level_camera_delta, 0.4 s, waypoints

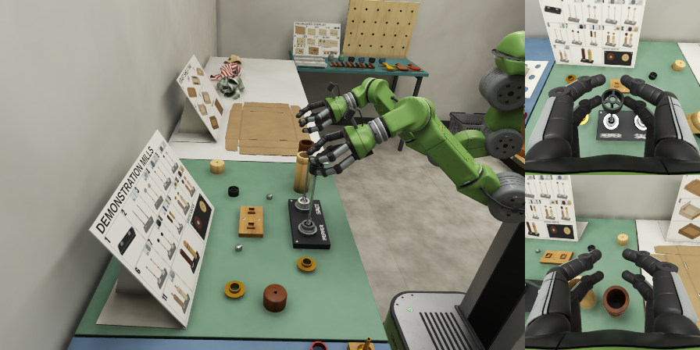R 159 466 1102, -89 44 -10, -11 0 99, 28, tips 18 -22 147, 18 22 146, -18 22 147, -18 -22 147. L 153 428 772, -85 53 -1, -1 0 100, 19, tips 18 18 145, 18 -17 145, -18 -23 146, -18 24 146. Base. Camera 1480, 2 52 85, 100 -5 0

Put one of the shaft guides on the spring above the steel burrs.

R500500500500500500499t500500500i500500500m500500500r500500500 L500607500500500500501t500500500i500500500m500507498r500495499 B500500500
